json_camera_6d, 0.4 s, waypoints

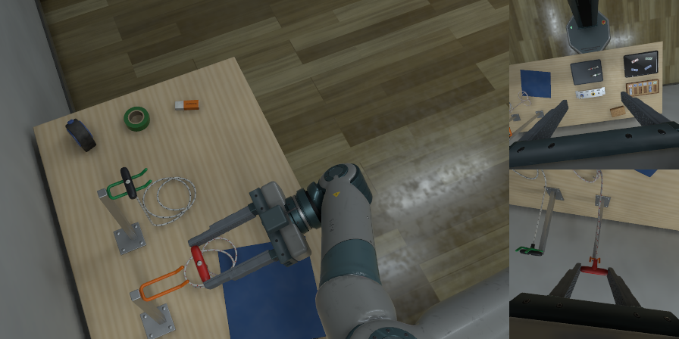R -82 153 846, -88 46 12, 39 83 -40, 64. L 181 444 522, 2 43 90, 39 83 -40, 128. Camera 1911, -1 -43 -90
{"right": {"position": [-0.082, 0.153, 0.846], "rotation": [0.281, 0.305, 0.910, 0.386, 0.832, -0.398], "gripper": 0.064}, "left": {"position": [0.181, 0.444, 0.522], "rotation": [0.920, -0.361, 0.155, 0.393, 0.828, -0.400], "gripper": 0.128}}

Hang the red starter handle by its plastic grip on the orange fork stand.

{"right": {"position": [-0.122, 0.169, 0.841], "rotation": [0.282, 0.306, 0.909, 0.386, 0.832, -0.400], "gripper": 0.054}, "left": {"position": [0.180, 0.443, 0.522], "rotation": [0.920, -0.360, 0.156, 0.393, 0.828, -0.400], "gripper": 0.128}}
